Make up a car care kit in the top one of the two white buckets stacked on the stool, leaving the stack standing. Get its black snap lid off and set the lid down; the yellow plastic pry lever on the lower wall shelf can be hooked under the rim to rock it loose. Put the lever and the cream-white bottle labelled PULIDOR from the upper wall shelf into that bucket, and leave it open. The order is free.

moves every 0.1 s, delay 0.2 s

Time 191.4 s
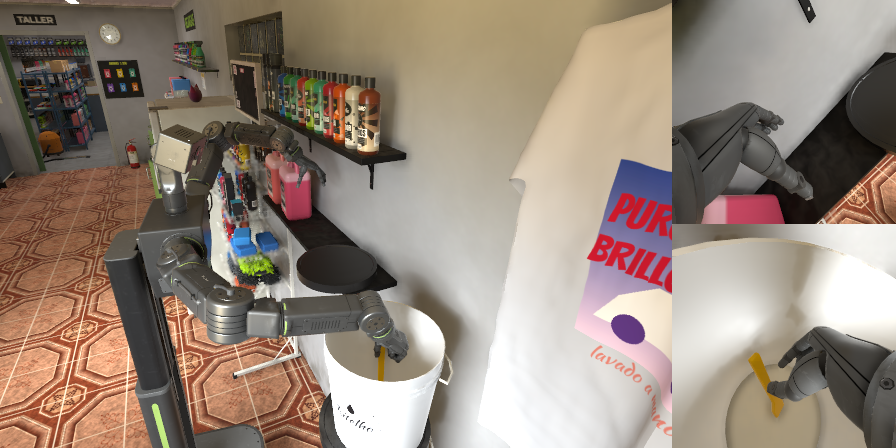C525 R531678438476595522596521516015t513518605i513555605m505537557r492534551l482533546e446624409 L477620599500600500403500475080t513510603i518411604m503411605r489410602l476412586e386580627

Ri500507500m500500503r500500502l500500501
Rt500499500r500500502l501499503
hold
Rm500500501r500500501
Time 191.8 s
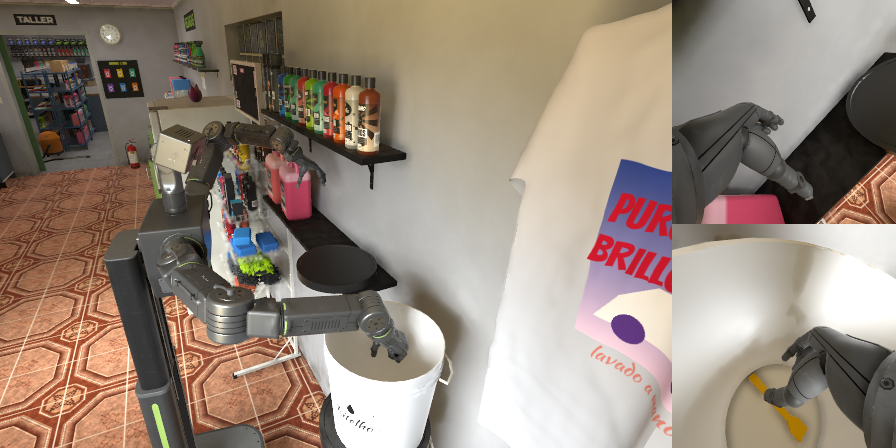C525 R531678438476595522596521516030t512510604i513568605m505536561r492534554l481533548e446624409 L477620599500600500403500475080t513510603i518411604m503411605r489410602l476412586e386580627

hold
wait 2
R499490500
R499480500
R498466500500500499500
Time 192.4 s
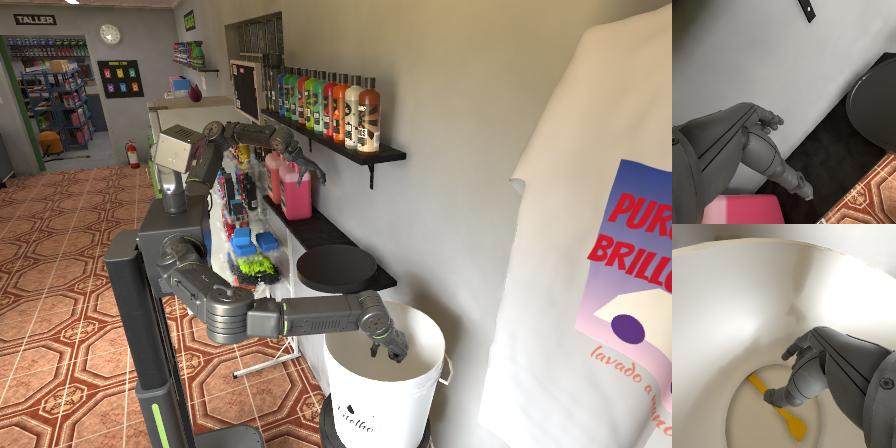C525 R531678438476595522596521516031t512509604i513569605m505537562r492534555l482532550e446624409 L477620599500600500403500475080t513510603i518411604m503411605r489410602l476412586e386580627

R496455500499500498500
R491444502498500495500
R487438504497500493500
R483434506497500491500
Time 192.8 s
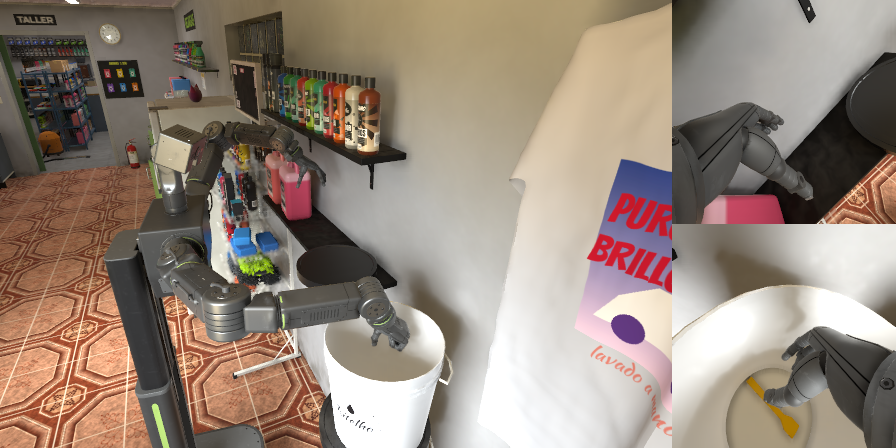C525 R531666438478595522597519516031t512509604i513569605m505537562r492534555l482532550e445622409 L477620599500600500403500475080t513510603i518411604m503411605r489410602l476412586e386580627

R483432506497500491500
R487431507499501493500
R493434508502503497500
R498448514510509501500
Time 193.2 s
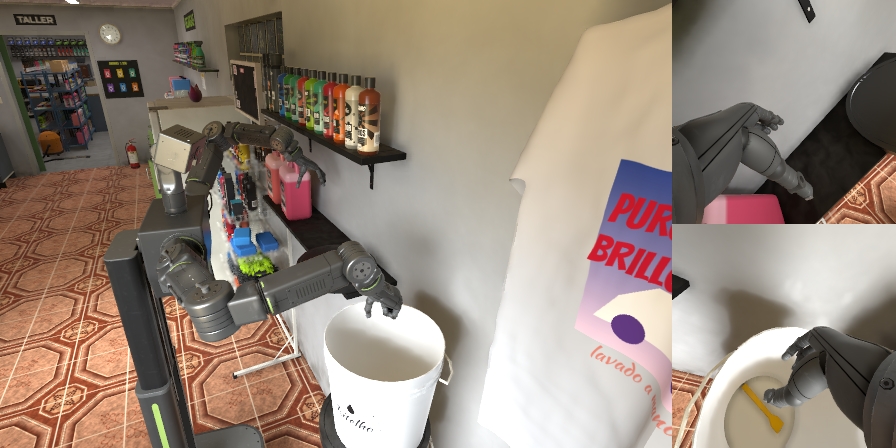C525 R527644439488598518598510516031t512509604i513569605m505537562r492534555l482532550e440618406 L477620599500600500403500474080t513510603i518411604m503411605r489410602l476412586e386580627

R502464521517514504500
R503477525523518505500
R503481526525520506500
R502482527526520506500
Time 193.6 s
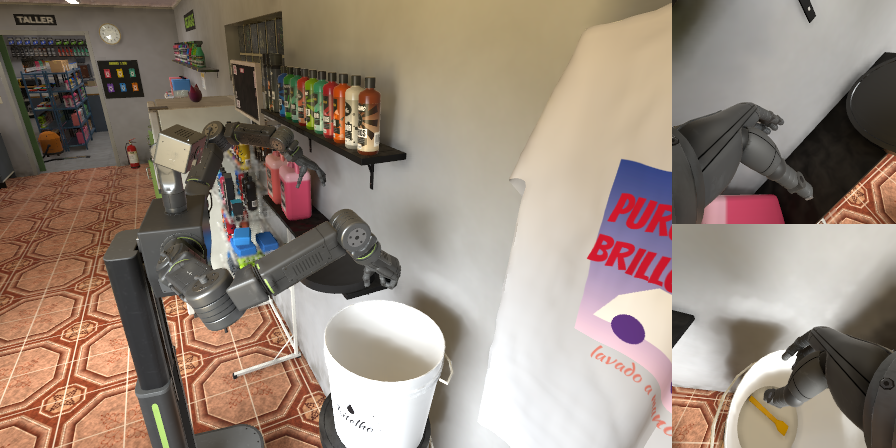C525 R527627445490594531599509506031t512509604i513569605m505537562r492534555l482532550e441613408 L477620599500600500403500474080t513510603i518411604m503411605r489410602l476412586e386580627

R502481527525520506500e501495502
R501480528525520507500
R500478529525520508500
R499476529525520509500
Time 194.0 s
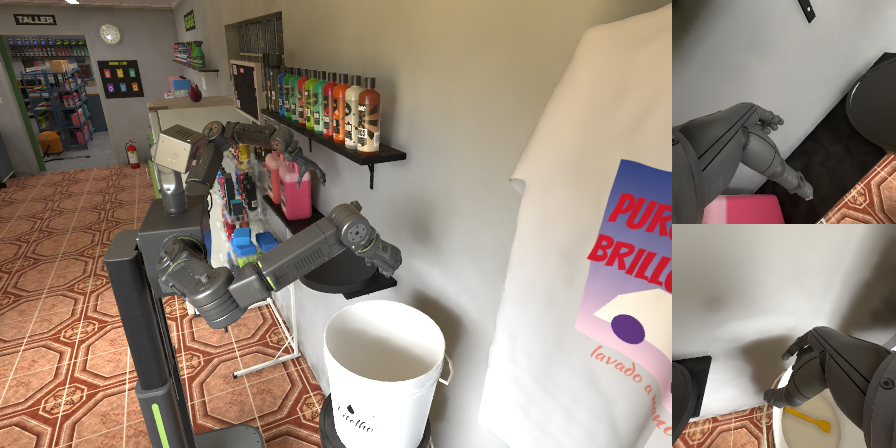C525 R528621455494580560597517486031t512509604i513569605m505537562r492534555l482532550e442613409 L477620599500600500403500475080t513510603i518411604m503411605r489410602l476412586e386580627

R499474529525519510500
R497472528525519511500
R496471528524518512500
R494470527524518512500
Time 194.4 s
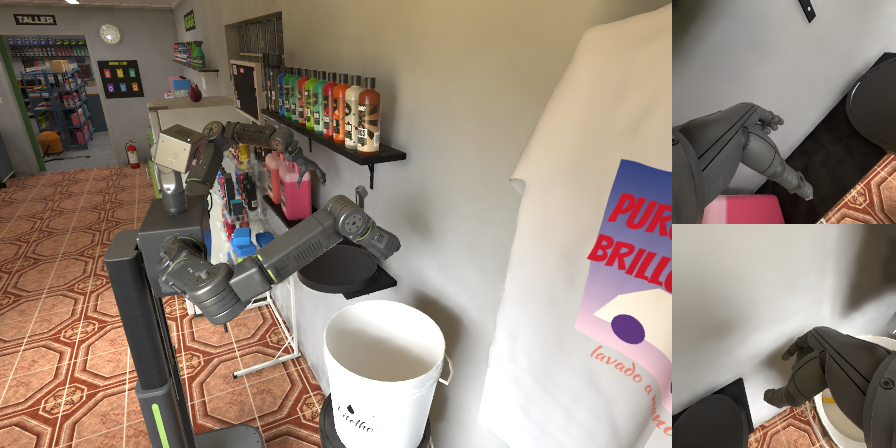C525 R529612465503559581590534471031t512509604i513569605m505537562r492534555l482532550e442611409 L477620599500600500403500474080t513510603i518411604m503411605r489410602l476412586e386580627

R493469527524518513500
R492468526525518514500
R491468526525517514500e500486506
R490468525524516515500
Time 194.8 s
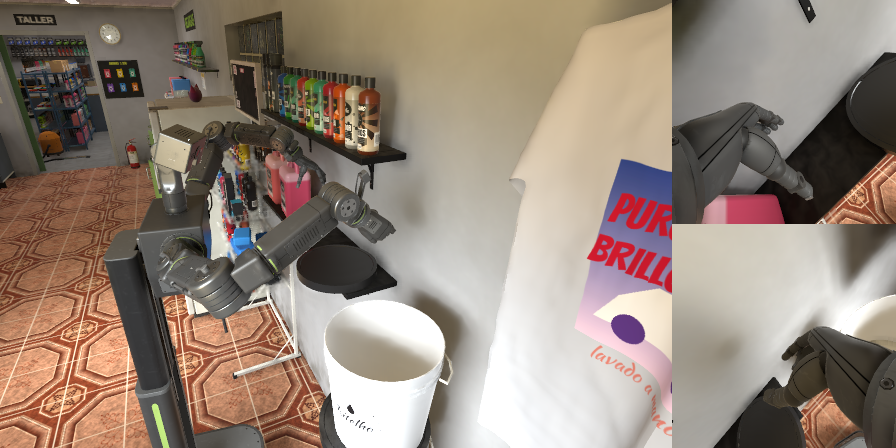C525 R528601475515536592576555466031t512509604i513569605m505537562r492534555l482532550e443609411 L477620599500600500403500474080t513510603i518411604m503411605r489410602l476412586e386580627

R489467524524515515500
R487466523524515516500
R486466523525515516500
R485466523525514516500
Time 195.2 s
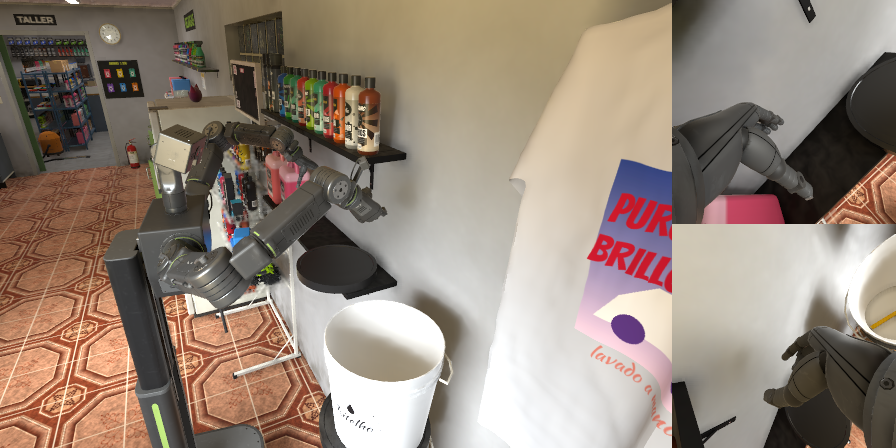C525 R526590483529512595558576472031t512509604i513569605m505537562r492534555l482532550e443604413 L477620599500600500403500474080t513510603i518411604m503411605r489410602l476412586e386580627

R484467523525513517500
R483466522525512517500
R483467521525512518500
R482467522525511518500
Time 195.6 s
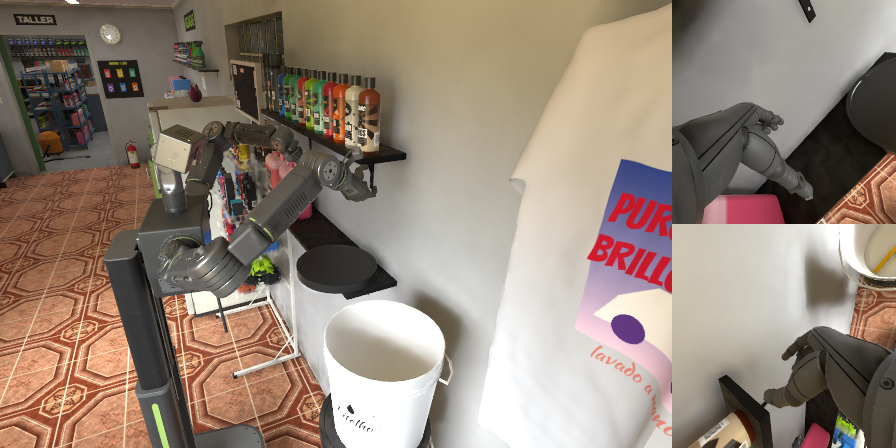C525 R522578491544492589539592489031t512509604i513569605m505537562r492534555l482532550e443600415 L477620599500600500403500474080t513510603i518411604m503411605r489410602l476412586e386580627

R482468522525510518500e496482510
R481468522526509518500
R481469523526509518500
R482469523526508519500
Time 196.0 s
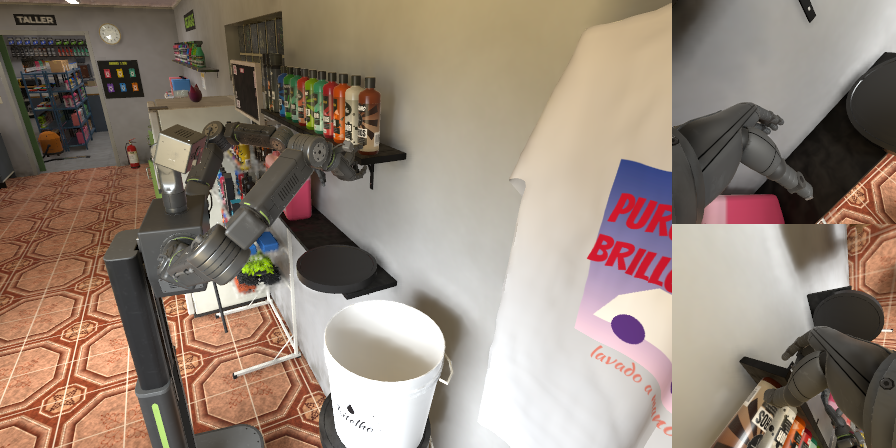C525 R517566498559478578518597514031t512509604i513569605m505537562r492534555l482532550e442594418 L477620599500600500403500474080t513510603i518411604m503411605r489410602l476412586e386580627

R482470525526508519500
R483470526526507519500
R483470528526506519500
R483471529526505519500
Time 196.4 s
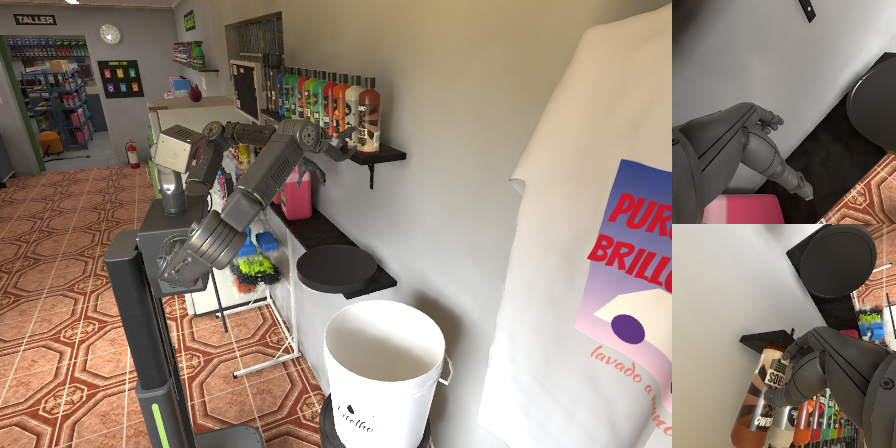C525 R512555506572470563500591542031t512509604i513569605m505537562r492534555l482532550e441588422 L477620599500600500403500474080t513510603i518411604m503411605r489410602l476412586e386581627

R483471529526504519500e494479518
R483472529526504519500
R483472529526503519500
R484472530526503519500
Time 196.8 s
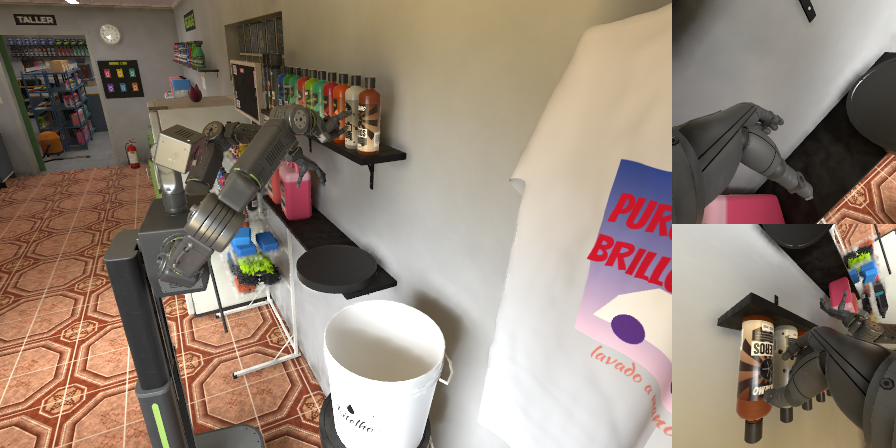C525 R507546515582471549485572568031t512509604i513569605m505537562r492534555l482532550e439581428 L477620599500600500403500474080t513510603i518411604m503411605r489410602l476412586e386581627

R485473530526502519500
R486474530527502519500
R486475529527502519500e493484523
R487475527525502517500e494486523
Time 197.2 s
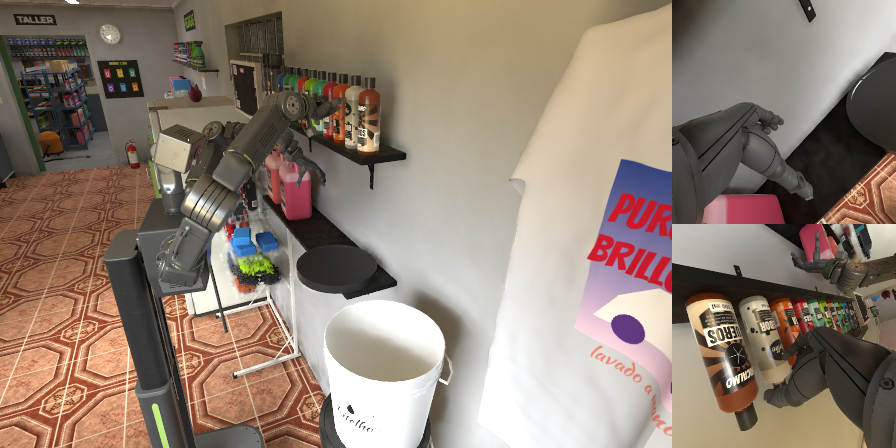C525 R503536525590477538474543587031t512509604i513569605m505537562r492534555l482532550e436574435 L477620599500600500403500474080t513510603i518411604m503411605r489410602l476412586e386580627

R487478524522501516500e497489522
R490482519518500512500e498491518
R492487513514500509500e499494513
R495492507
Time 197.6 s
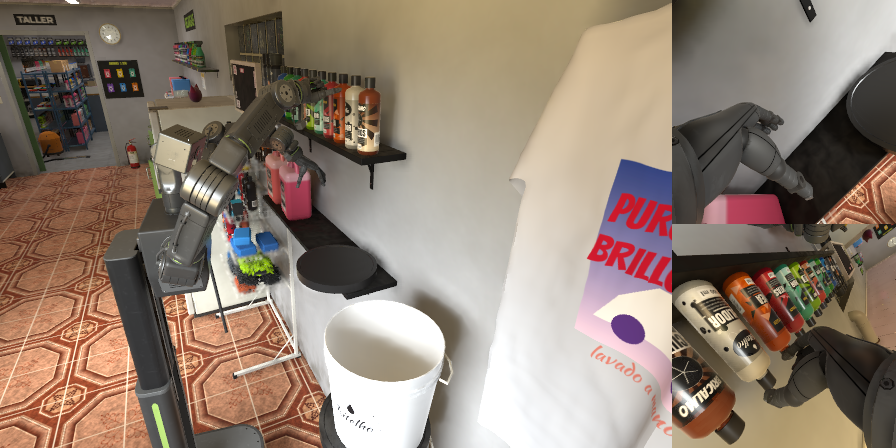C525 R499529534594487531471511595031t512509604i513569605m505537562r492534555l482532550e434569443 L477620599500600500403500474080t513510603i518411604m503411605r489410602l476412586e386581627

hold
hold
R498500498500500500500
hold
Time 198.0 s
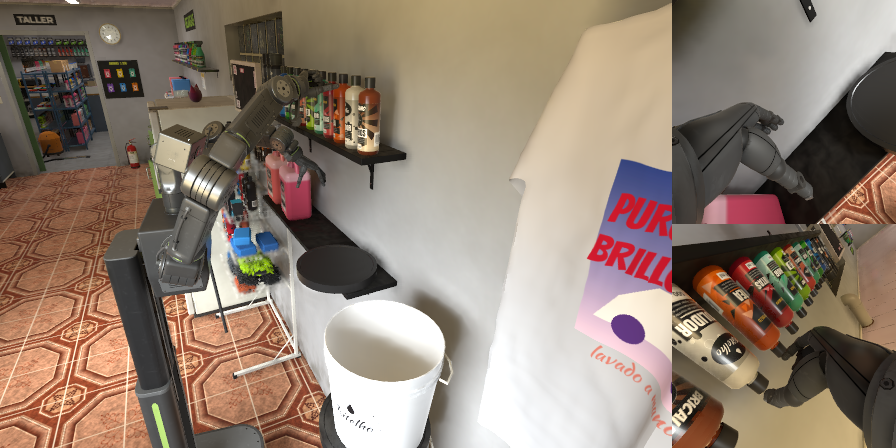C525 R498526537595489529471500596031t512509604i513569605m505537562r492534555l482532550e433567446 L477620599500600500403500474080t513510603i518411604m503411605r489410602l476412586e386581627

hold
hold
R499499499
R499500498
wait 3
R504498501
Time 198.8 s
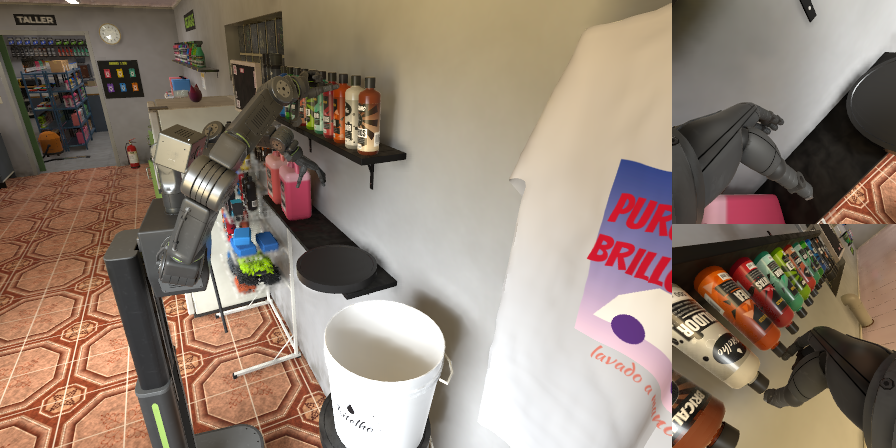C525 R498527537595489529471500596031t512509604i513569605m505537562r492534555l482532550e433567446 L477620599500600500403500474080t513510603i518411604m503411605r489410602l476412586e386581627

R510497504
R519496509
R526496512
R529496511
R527497510
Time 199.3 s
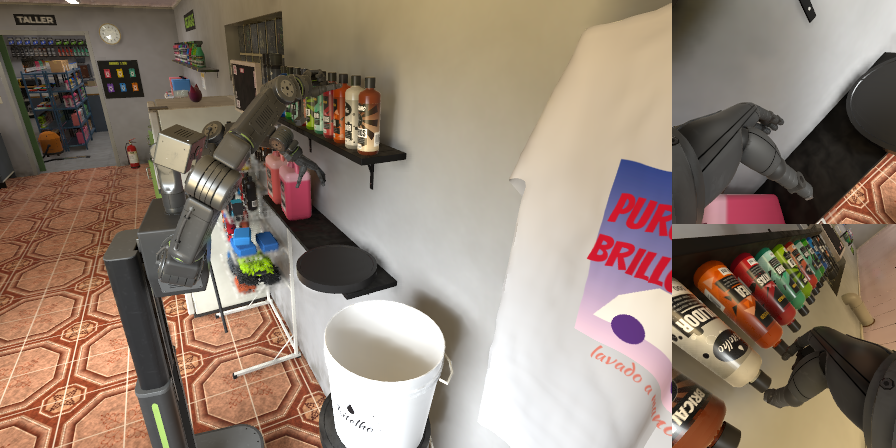C525 R501526538595490529471500596031t512509604i513569605m505537562r492534555l482532550e436567449 L477620599500600500403500474080t513510603i518411604m503411605r489410602l476412586e386581627

R522497507
R517497505
R510498502
hold
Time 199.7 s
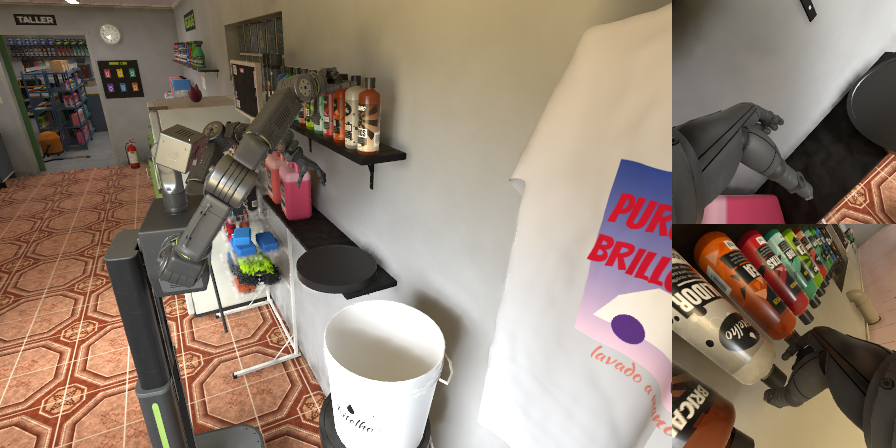C525 R511525542595490529470501596031t512509604i513569605m505537562r492534555l482532550e442570457 L477620599500600500403500474080t513510603i518411604m503411605r489410602l476412586e386580627

hold
hold
Rt500503500i500497500
Rt500505500i500495500
Rt500505500i500495500
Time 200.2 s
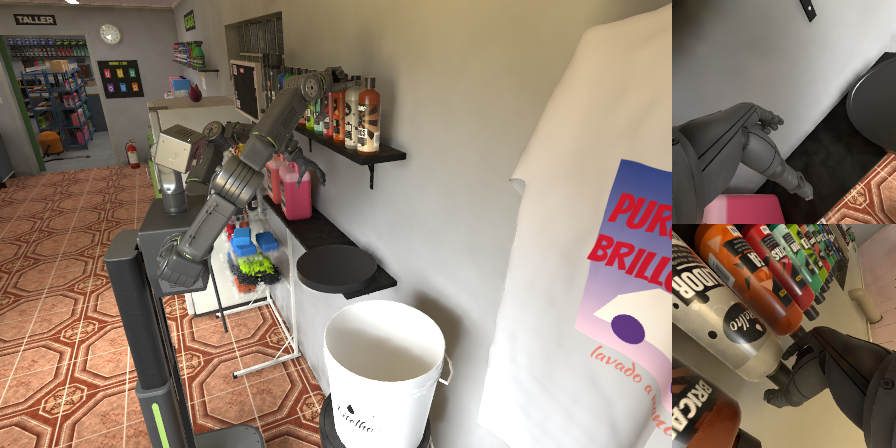C525 R514524543595490529471500596031t512509604i513569605m505537562r492534555l482532550e445570460 L477620599500600500403500474080t513510603i518411604m503411605r489410602l476412586e386581627

Rt500505500i500495500
Rt500504500i500495500
Rt500504500i500495500
Rt500504500i500495500
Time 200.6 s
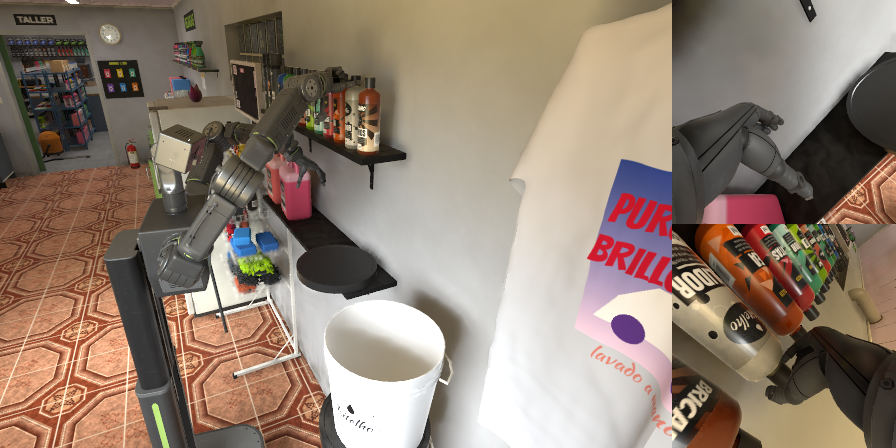C525 R514524543595489529471500596023t513515604i513563605m505537562r492534555l482532550e445570460 L477620599500600500403500474080t513510603i518411604m503411605r489410602l476412586e386581627

Rt500504500i500495500
Rt500504500i499500500
Ri500496499
Rt501510498i502488497m500500498r500500498l500501498
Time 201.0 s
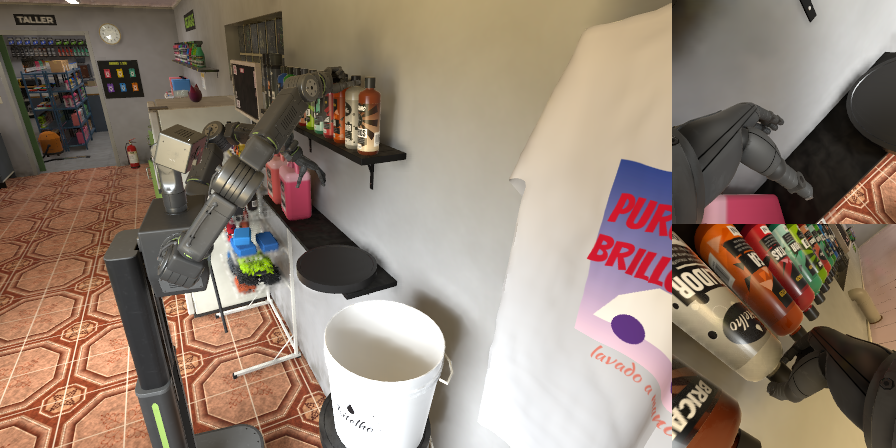C525 R514524543595489529471500596016t513519605i513558606m505537562r492534555l482532550e444570460 L477620599500600500403500474080t513510603i518411604m503411605r489410602l476412586e386581627

Rt501517495i503481494m500500497l501500498
Rt502519494i503480493r500500497l501500498
Rt502520494i503480493m500500497l501500498
Rr500500498l500500498
Rm500500497r500500498l500500498
Rr500500498l500500498
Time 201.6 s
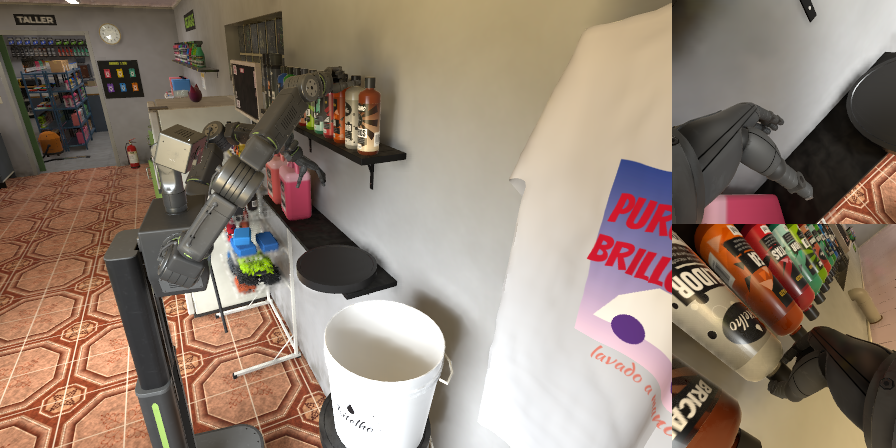C525 R514524543595489529471500596014t513521604i513557605m505537559r492534553l483533548e444570460 L477620599500600500403500474080t513510603i518411604m503411605r489410602l476412586e386581627

hold
Rm500500498r500500498l500500498
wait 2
R496496498m500501498r500501499l500501499
R494492497
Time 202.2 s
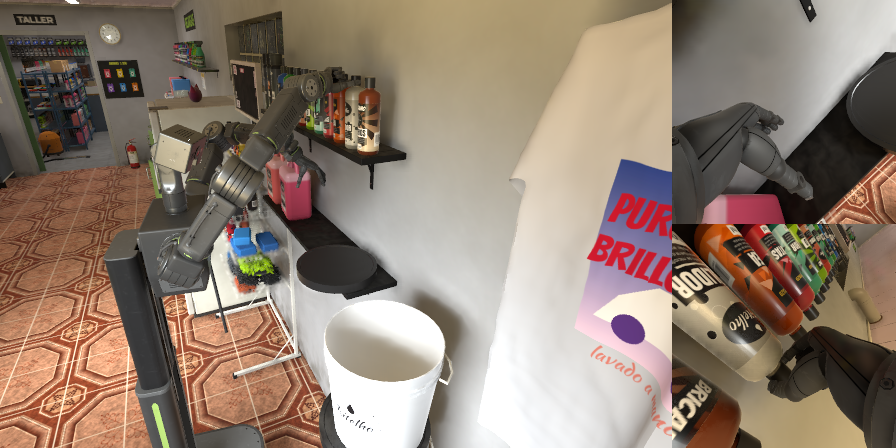C525 R514524543595489529471500596014t513521604i514557605m505537555r492533549l482533544e444570460 L477620599500600500403500474080t513510603i518411604m503411605r489410602l476412586e386581627

R493488496
R492487495
R493489496t499520494r499501499l500501500
hold
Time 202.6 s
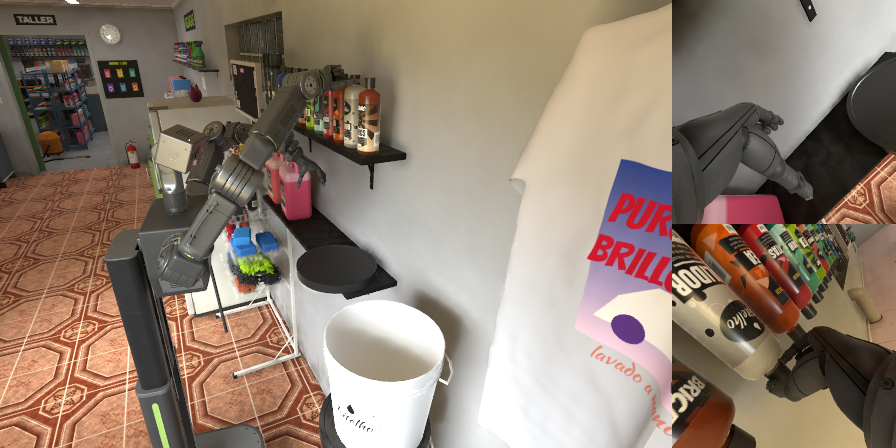C525 R514522543595490529471501596014t515520604i514557605m505538553r492534548l482534543e444570460 L478620599500600500403500474080t513510603i518411604m503411605r489410602l476412586e386581627

hold
R498498499
hold
hold
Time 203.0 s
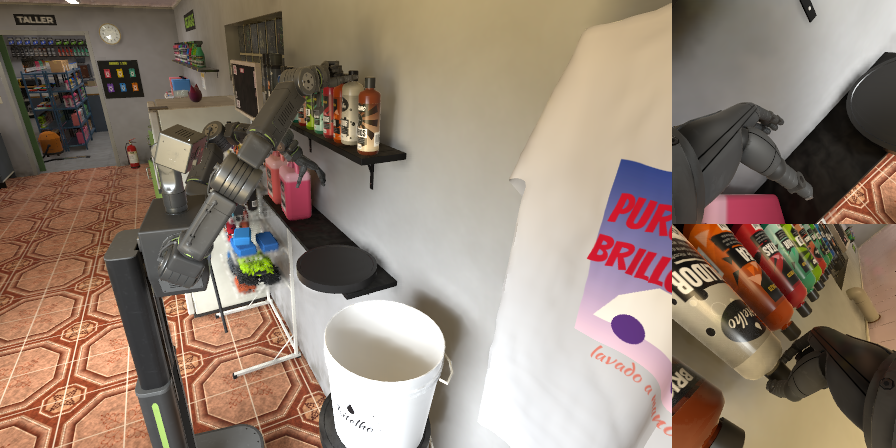C525 R512520542595490529471500596014t515520604i515557605m505538553r491535547l482535543e443569461 L477620599500600500403500474080t513510603i518411604m503411605r489410602l476412586e386581627

hold
hold
R497498498
hold
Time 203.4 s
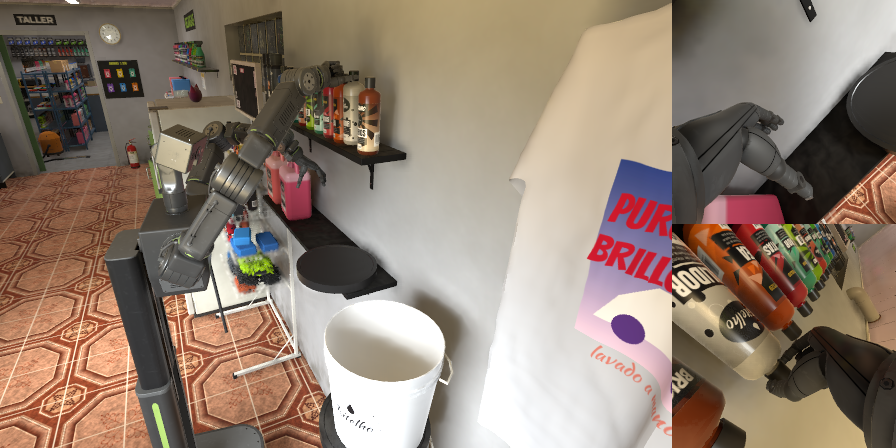C525 R513521542595490529471500596014t515520604i515557605m505538553r491535547l482535543e443569461 L477620599500600500403500475080t513510603i518411604m503411605r489410602l476412586e386581627

hold
hold
hold
hold
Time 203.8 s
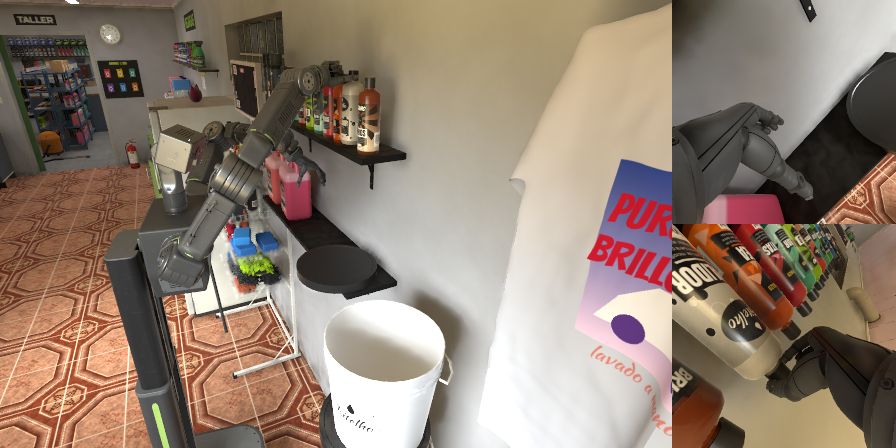C525 R512520542595490529471500596014t515520604i515557605m505538553r491535547l482535543e443569461 L477620599500600500403500474080t513510603i518411604m503411605r489410602l476412586e386581627

hold
hold
hold
hold
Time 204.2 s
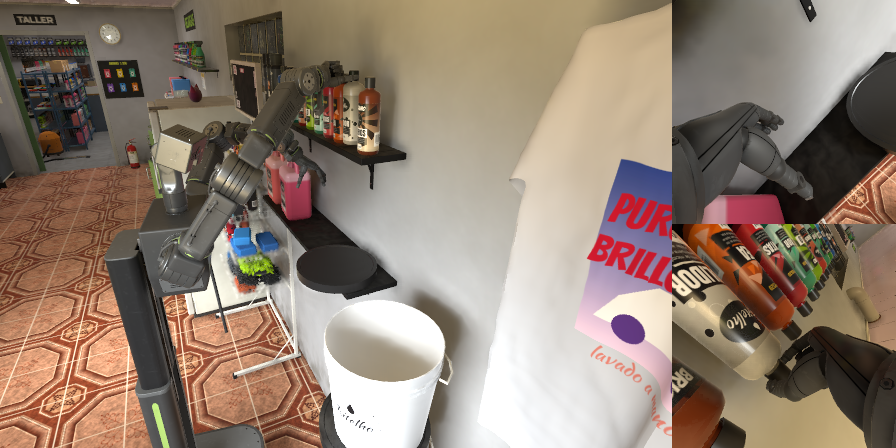C525 R513520542595490529471500596014t515520604i515557605m505538553r491535547l482535543e443569461 L477620599500600500403500475080t513510603i518411604m503411605r489410602l476412586e386581627

hold
R490499495
R481498491501500499500
R469497484
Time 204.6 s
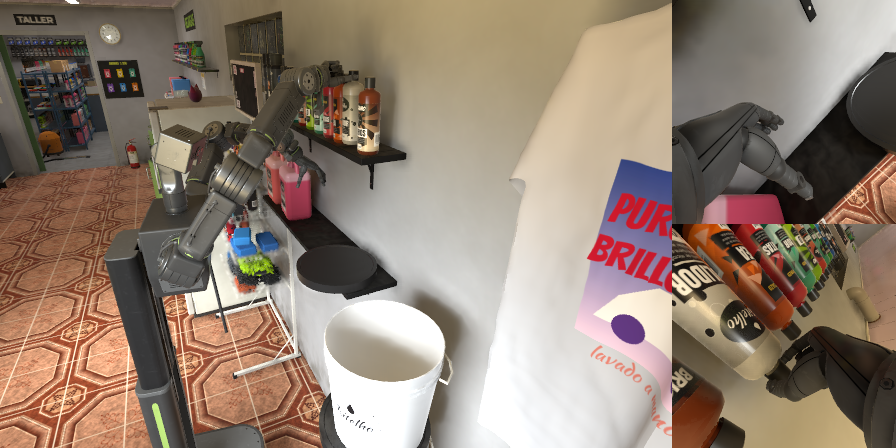C525 R512520542595490529471500596014t515520604i515557605m505538553r491535547l482535543e443569461 L477620599500600500403500475080t513510603i518411604m503411605r489410602l476412586e386581627

R459496479501500498500
R455498472
R458501467500502499500e480501460
R474507458500506500500e489509460
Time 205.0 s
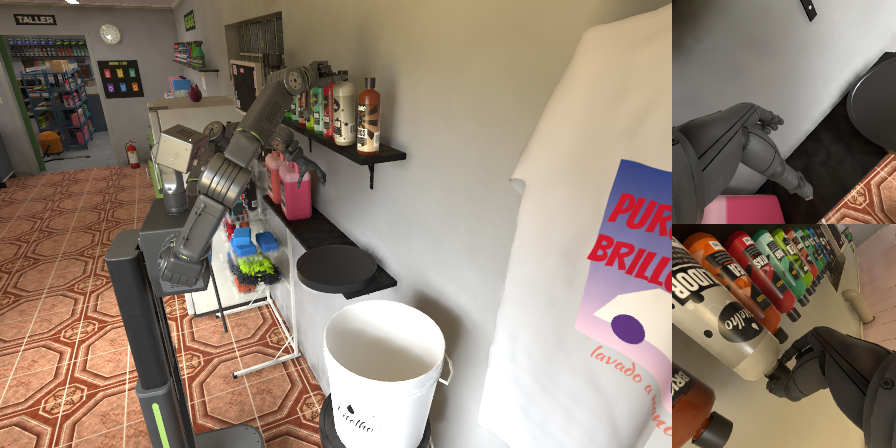C525 R503520538595488529471500596014t515520604i515557605m505538553r491535547l482535543e438568453 L477620599500600500403500475080t513510603i518411604m503411605r489410602l476412586e386581627

R493512450500510502500e500517462
R511517445500513503500e509524465
R521519443500515504500e515527469
R525520442499516504500t498520494r500501499e516529473
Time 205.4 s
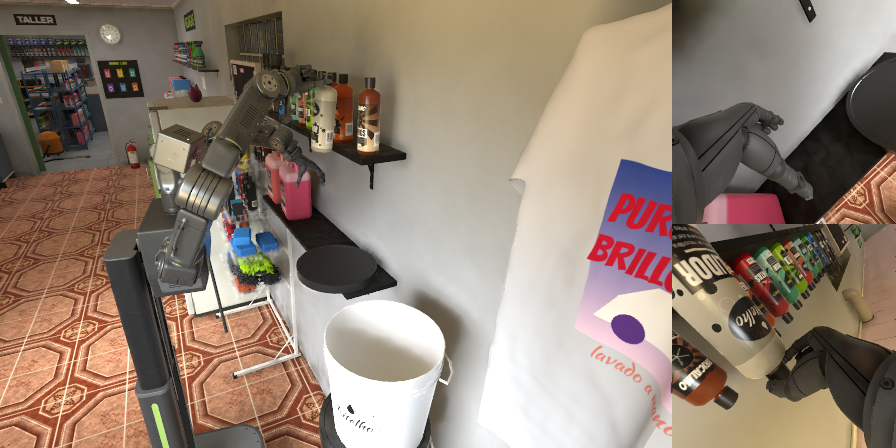C525 R494523523597488522478500597014t515521604i514557605m505538553r491535547l482535543e433570439 L477620599500600500403500475080t513510603i518411604m503411605r489410602l476412586e386580627

R524520442500516504500
R523521442500515504500
R521522444500514504500
R521524444500514505500e504524478
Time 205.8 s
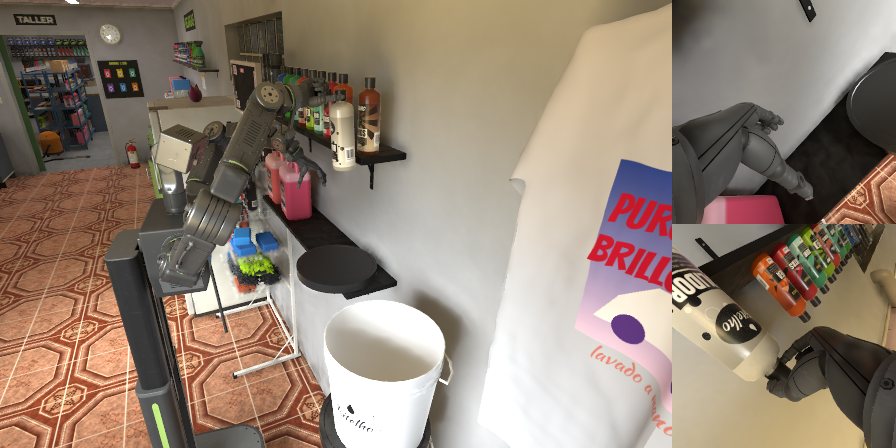C525 R504530503600492504495499600014t514521604i515557605m505538553r491536547l482535543e437579429 L478620599500600500403500475080t513510603i518411604m503411605r489410602l476412586e386580627

R522525445500514506500
R524527446501513506500
R524529447501513507500
R522531448502512507500
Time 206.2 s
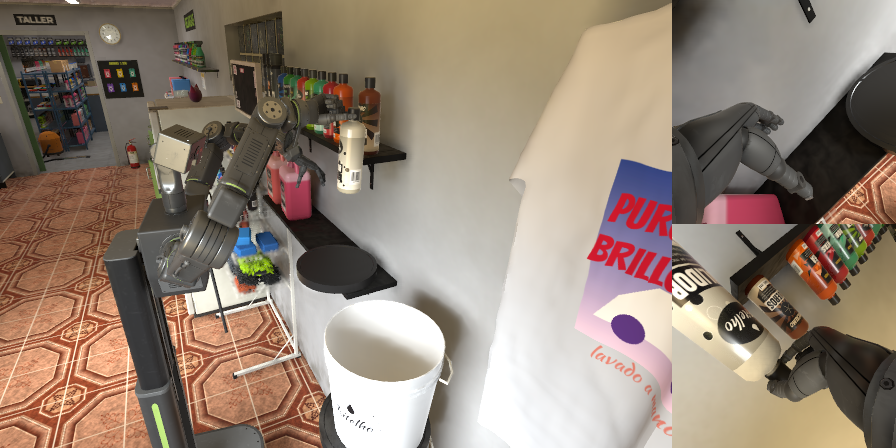C525 R511539483599498488512499599014t514521604i515557605m505538553r491536547l482535543e438587420 L477620599500600500403500475080t513510603i518411604m503411605r489410602l476412586e386580627

R520532449502511507500
R519532450502510508500
R519533450503510508500e495519486
R520534451503510508500
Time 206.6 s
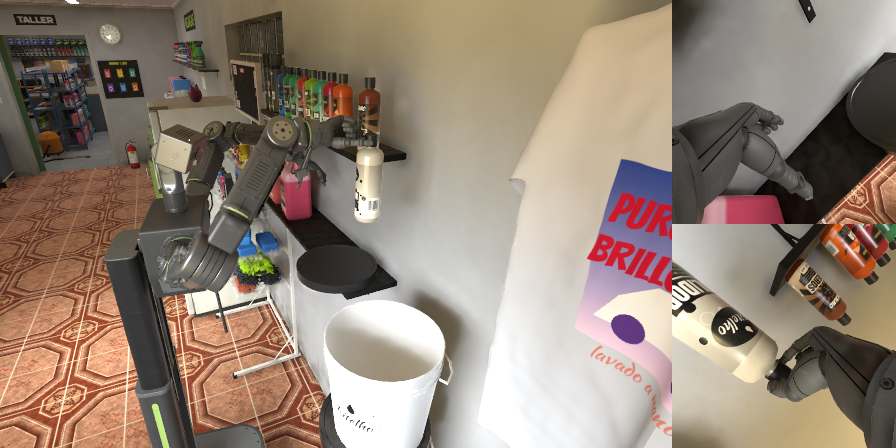C525 R520551465597506475525498597014t514521604i515557605m505538553r491536547l482535543e437596413 L478620599500600500403500475080t513510603i518411604m503411605r489410602l476412586e386580627

R520535451503510508500
R520535451503510509500
R521535451503510509500
R520535451503510509500
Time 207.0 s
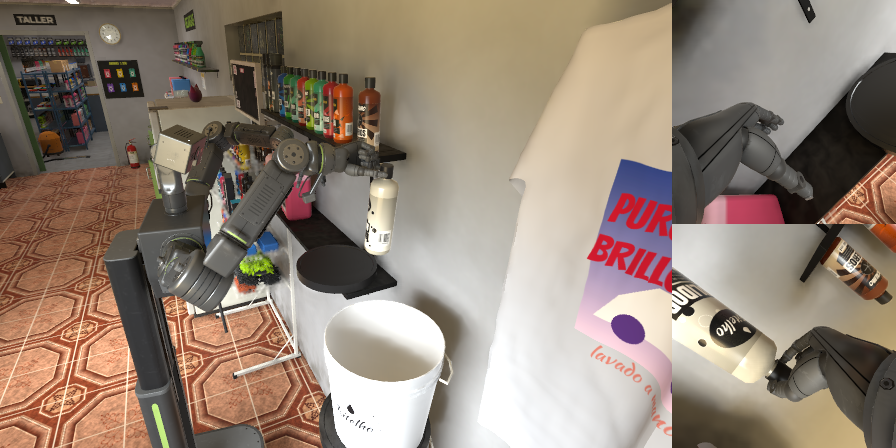C525 R527563447592517465536498593014t514521604i515557605m505538553r491536547l482535543e435603408 L477620599500600500403500474080t513510603i518411604m503411605r489410602l476412586e386581627

R519535453503510508500
R518539456504509509500
R517543461504508510500e500510496
R515549468506507512500e500509497
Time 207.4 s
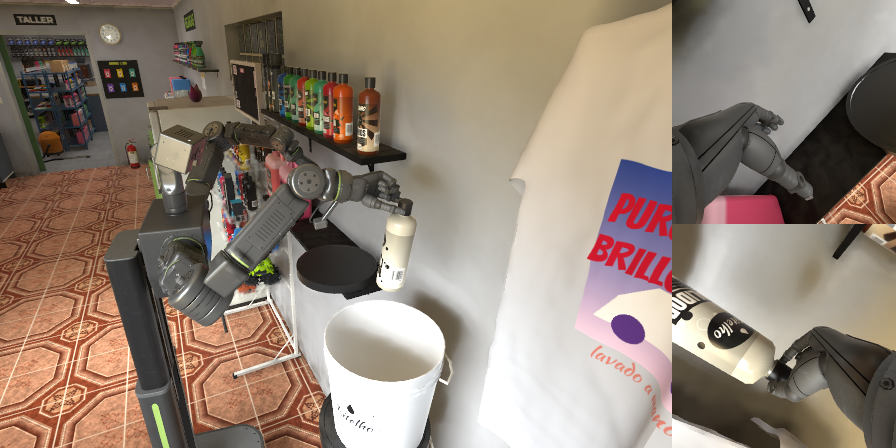C525 R535577430585527455547498588014t513521604i515557605m505538553r491536547l482535543e435609406 L477620599500600500403500475080t513510603i518411604m503411605r489410602l476412586e386581627

R513554476507506513500e500510497
R510559486508505514500t501520494l500500499e502511498
R507561494509504515500
R505562499509503515500
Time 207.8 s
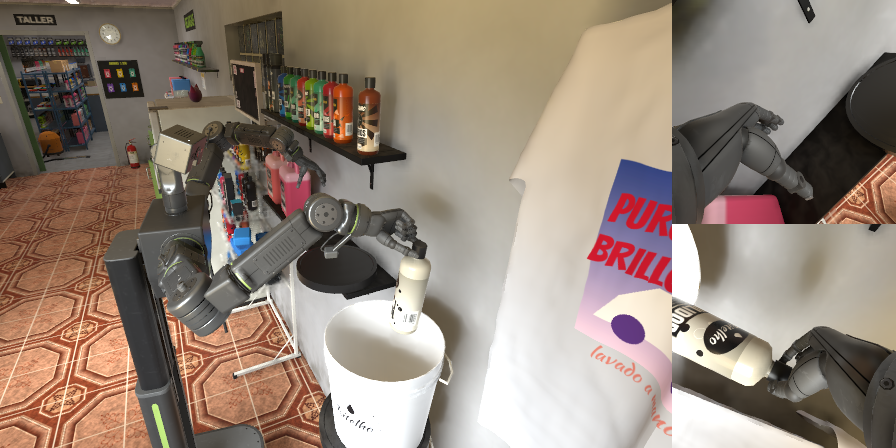C525 R541595418577542451554499584014t513521604i515557605m505538553r491536547l482535543e435613404 L477620598500600500403500475080t513510603i518411604m503411605r489410602l476412586e386581627

R504562501510502515500
R504562501510502515500
R503561501510502514500
R502559500509501513500
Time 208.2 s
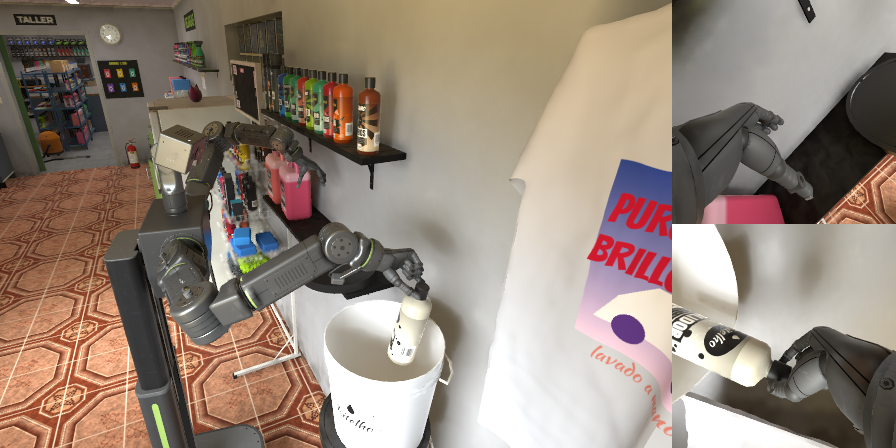C525 R543618417566560455557500582014t514520604i514557605m505538553r491536547l481535542e435617403 L477620599500600500403500474080t513510603i518411604m503411605r489410602l476412586e386581627

R501557500508501512500
R499555501507500511500
R498553501507500510500e504506502
R497550502506500508500e505505502
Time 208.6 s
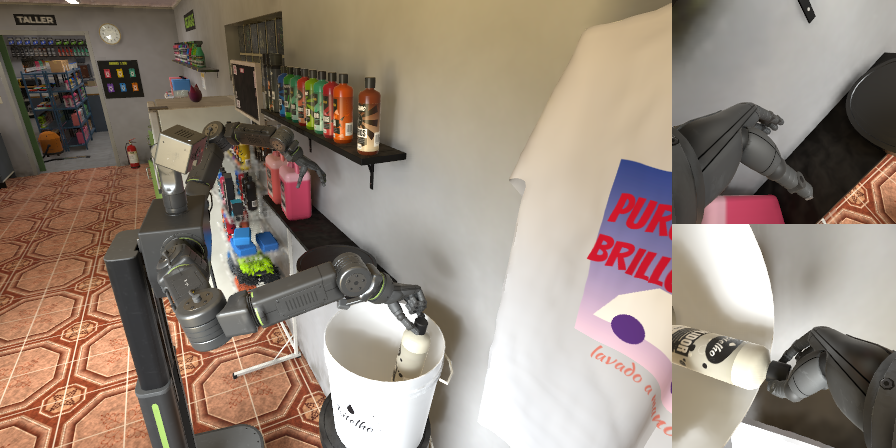C525 R545639417555573461558500581014t514520604i514557605m505538553r491536547l481535542e436621403 L478620598500600500403500475080t513510603i518411604m503411605r489410602l476412586e386581627

R497546502505500507500e506503503
R497538502e504505502
R497527502
R497515502
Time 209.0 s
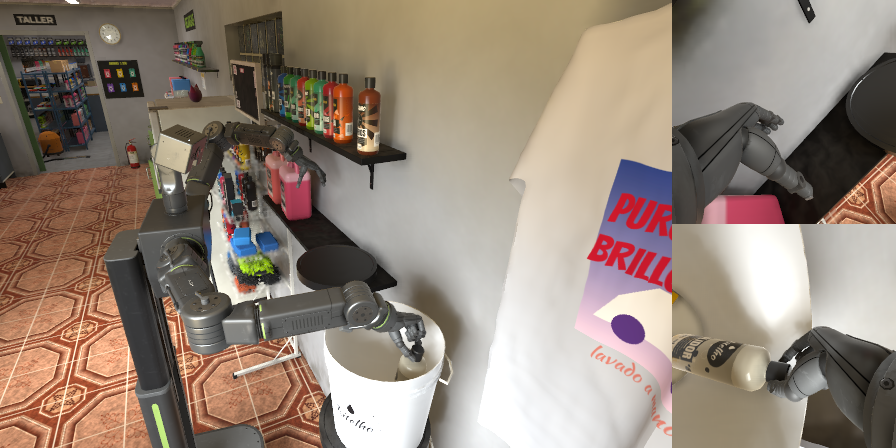C525 R545658417548581466558500581014t513520604i514557605m505538553r491536547l481535542e438623404 L477620599500600500403500475080t513510603i518411604m503411605r489410602l476412586e386581627

hold
hold
hold
hold
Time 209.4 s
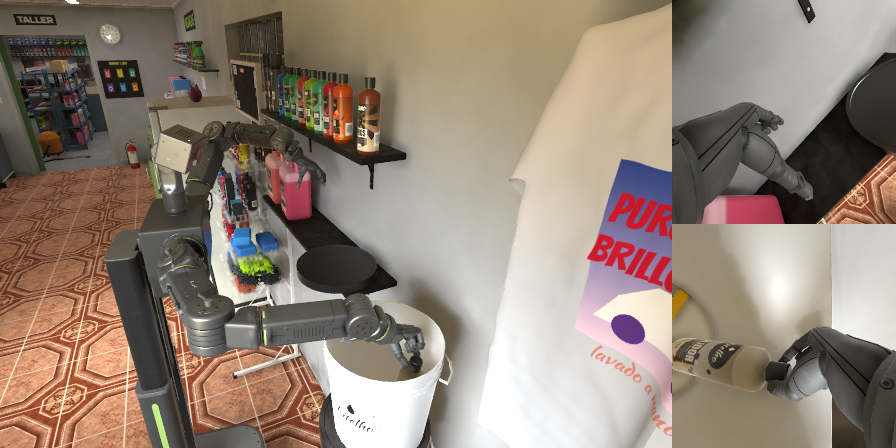C525 R545664417547582466558500581014t513520604i514557605m505538553r491536547l481535542e438625404 L477620599500600500403500475080t513510603i518411604m503411605r489410602l476412586e386581627

hold
R497496502
R497495503t502520494i501481494
hold
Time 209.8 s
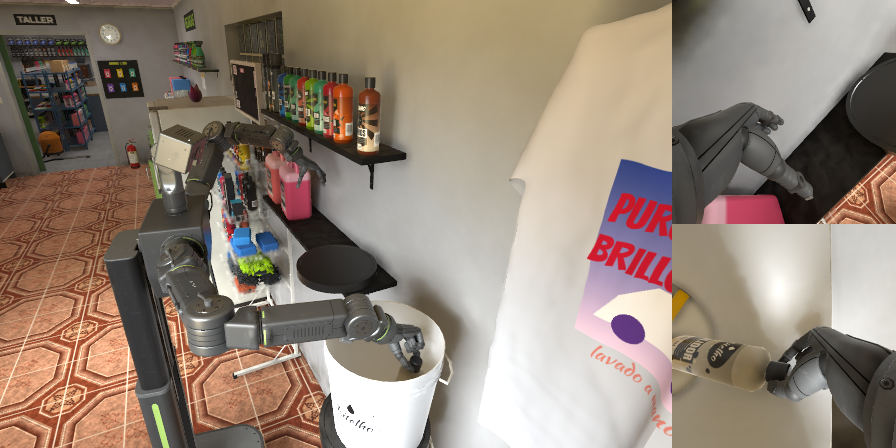C525 R544664417547582466558500581014t513520604i514557605m505538553r491536547l481535542e438625404 L477620599500600500403500475080t513510603i518411604m503411605r489410602l476412586e386581627

R497495503
hold
hold
hold
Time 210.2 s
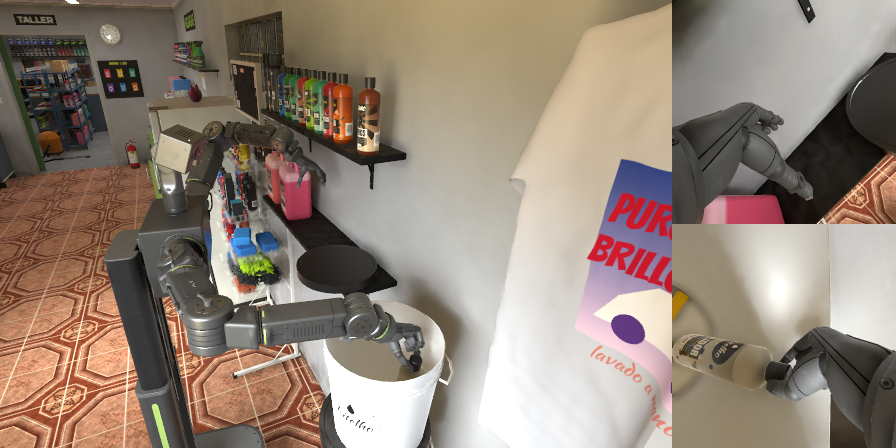C525 R544663418547582466558500581014t515520605i512556605m505538553r491536547l481535542e438625403 L477620599500600500403500475080t513510603i518411604m503411605r489410602l476412586e386581627

hold
R497497501501500500500
R497499502t499520494
R497501502
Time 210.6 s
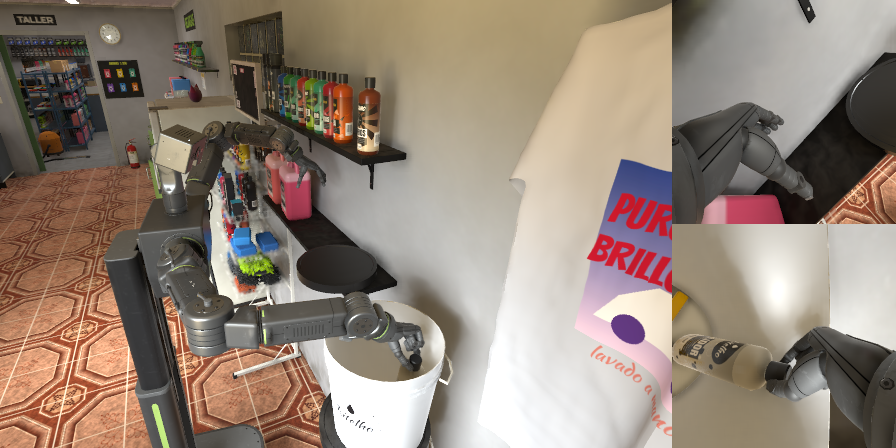C525 R544663418547582466558500581014t515520605i512556605m506538553r491536547l481535542e438625403 L477620599500600500403500474080t513510603i518411604m503411605r489410602l476412586e386581627

R497502502
R496503502
R496503502
R496504502
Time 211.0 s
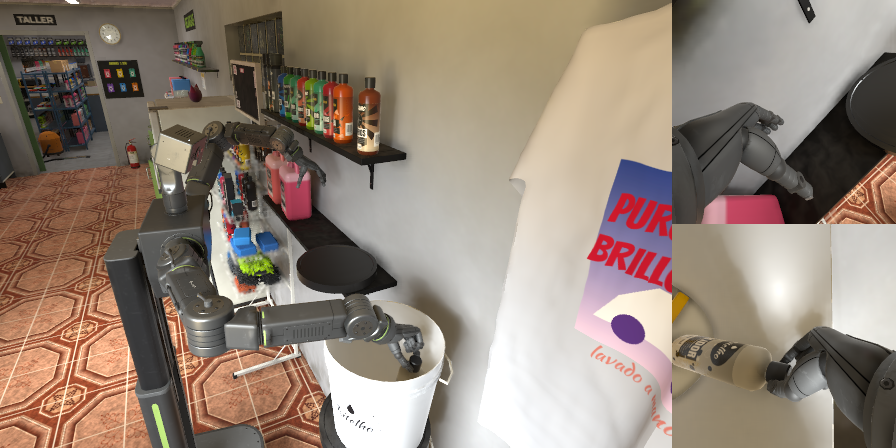C525 R544665418547582467558499581014t514520605i512556605m506538553r491536547l481535542e438625403 L477620599500600500403500475080t513510603i518411604m503411605r489410602l476412586e386581627

R497504503
R497504503
R496505502
R498497500
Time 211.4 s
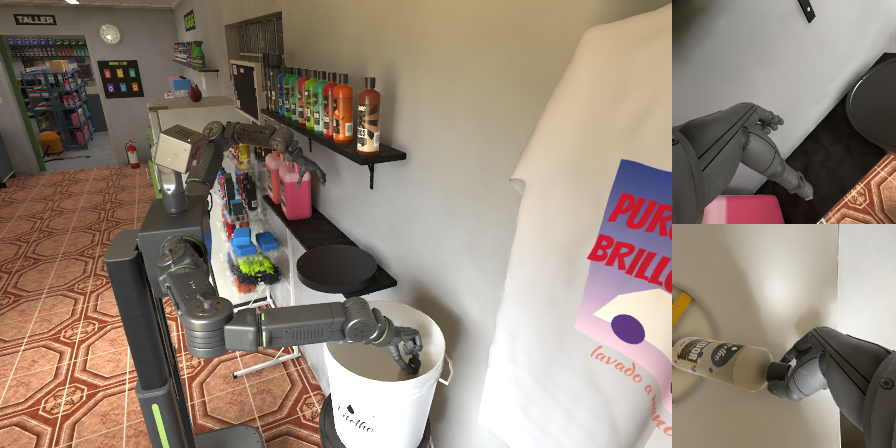C525 R544666418547582467558499581014t513521604i512557605m505538553r491536547l481535542e437626403 L477620599500600500403500474080t513510603i518411604m503411605r489410602l476412586e386581627

hold
hold
hold
R498497501
